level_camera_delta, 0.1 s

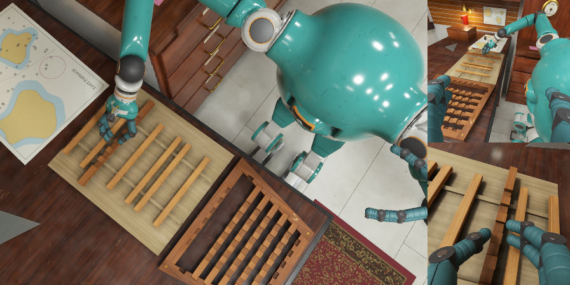R -290 994 329, -34 77 -54, -92 -16 35, 20, tips 0 -19 146, 12 18 147, -12 19 147. L 354 709 140, -82 38 44, 46 -3 89, 126, tips 0 75 145, 12 -74 147, -12 -74 147. Base. Camera 1836, 0 95 30, 100 0 0

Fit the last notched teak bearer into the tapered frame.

R501503499500500500501t500500500i500500500m500500500 B500500500
